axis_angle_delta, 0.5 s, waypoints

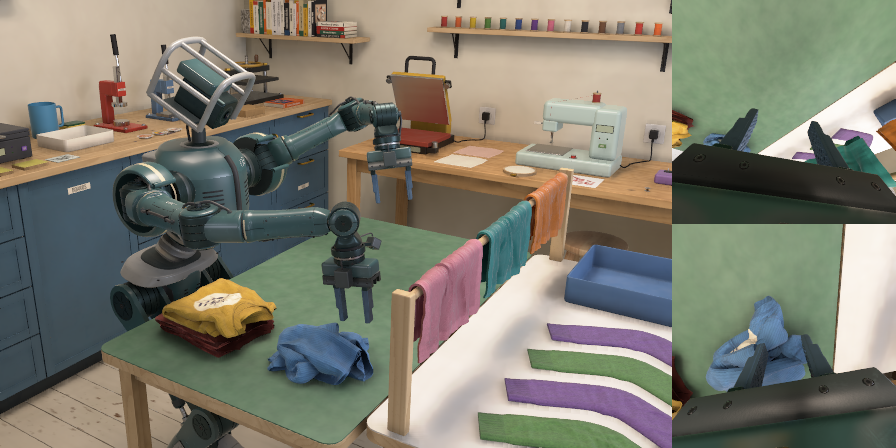R 644 -201 878, 14 1 -99, 98 11 14, 47. L 517 185 1015, 26 -17 -95, 84 53 13, 70. Base. Camera 1316 -1307 1534, -52 79 -33, 84 55 0

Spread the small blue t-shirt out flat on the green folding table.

right position: 0.2 0.1 -5.8; rotation: 0.11 0.58 -0.81 4.5; gripper: 4.0
left position: 0.0 0.0 0.0
base: 0.0 0.0 0.0
